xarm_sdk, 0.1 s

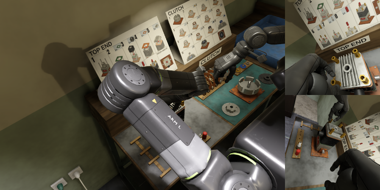R 340 -235 1091, 0 0 -100, 49 87 0, 13, tips 15 27 124, 15 67 125, 6 43 74, -10 40 66, -22 40 59. L 390 37 1086, 1 -1 -100, -94 -35 0, 10, tips 15 -29 124, 15 -65 125, 6 -44 74, -10 -40 66, -21 -39 59. Base. Camera -42 435 1787, 58 -37 -72, -62 -78 -10
right.set_servo_cartesian([340.0, -234.6, 1090.9, 180.0, 0.1, 150.4])
right.set_gripper_position(117)
right.move_thumb(15.2, 26.9, 124.2)
right.move_index(15.1, 67.0, 125.3)
right.move_middle(5.9, 43.2, 74.0)
right.move_ring(-9.8, 40.2, 65.8)
right.move_little(-21.8, 39.5, 59.2)
left.set_servo_cartesian([390.4, 36.5, 1086.2, -179.9, -0.8, -69.8])
left.set_gripper_position(88)
left.move_thumb(15.1, -29.1, 124.4)
left.move_index(15.5, -64.6, 125.2)
left.move_middle(6.2, -43.6, 73.8)
left.move_ring(-9.8, -40.2, 66.0)
left.move_little(-21.4, -39.2, 59.4)
base.move(0.0, 0.0, 0.0)

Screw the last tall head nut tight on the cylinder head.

right.set_servo_cartesian([341.0, -232.9, 1090.7, 180.0, 0.1, 150.4])
right.set_gripper_position(115)
right.move_thumb(15.3, 27.0, 124.2)
right.move_index(14.6, 66.6, 125.6)
right.move_middle(5.8, 43.5, 74.2)
right.move_ring(-9.9, 40.2, 65.6)
right.move_little(-21.7, 39.5, 59.3)
left.set_servo_cartesian([388.7, 40.0, 1083.9, -180.0, 0.0, -36.5])
left.set_gripper_position(87)
left.move_thumb(15.1, -29.1, 124.9)
left.move_index(15.0, -63.9, 125.4)
left.move_middle(6.0, -43.5, 73.2)
left.move_ring(-9.9, -40.1, 66.1)
left.move_little(-21.1, -39.1, 59.5)
base.move(0.1, 0.0, 0.0)
